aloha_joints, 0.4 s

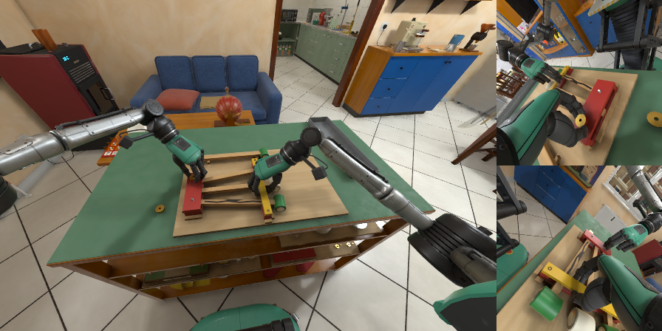R joints 43 42 -37 103 86 -80 -52, 454 -114 53, 0 5 -100, -1 100 5, 18, tips 15 32 124, 24 64 126, 6 64 126, -10 43 56, -22 42 51. L joints 92 30 -95 62 128 -83 -97, 532 111 67, -2 -2 -100, 54 84 -3, 19, tips 15 -30 124, 23 -65 125, 6 -65 125, -9 -40 61, -21 -40 55. Torso joints 231. Base. Head -8 37. Camera 147 -12 484, 70 -11 -71, -14 -99 2
[1.600, 0.521, -1.662, 1.076, 2.235, -1.450, -1.687, 0.20, 0.015, -0.030, 0.124, 0.023, -0.065, 0.125, 0.006, -0.065, 0.125, -0.009, -0.040, 0.061, -0.021, -0.040, 0.055, 0.743, 0.735, -0.641, 1.802, 1.493, -1.396, -0.900, 0.18, 0.015, 0.032, 0.124, 0.024, 0.064, 0.126, 0.006, 0.064, 0.126, -0.010, 0.043, 0.056, -0.022, 0.042, 0.051, 0.231, 0.000, 0.000, 0.000, -0.142, 0.645]

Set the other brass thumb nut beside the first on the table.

[1.702, 0.842, -1.812, 1.605, 2.038, -0.774, -0.796, 0.05, 0.017, -0.044, 0.120, 0.023, -0.059, 0.123, 0.006, -0.060, 0.123, -0.010, -0.040, 0.057, -0.021, -0.040, 0.053, 0.743, 0.735, -0.641, 1.799, 1.493, -1.396, -0.902, 0.03, 0.016, 0.042, 0.121, 0.023, 0.058, 0.124, 0.006, 0.059, 0.124, -0.010, 0.043, 0.056, -0.021, 0.042, 0.051, 0.231, 0.000, 0.000, 0.000, -0.143, 0.646]
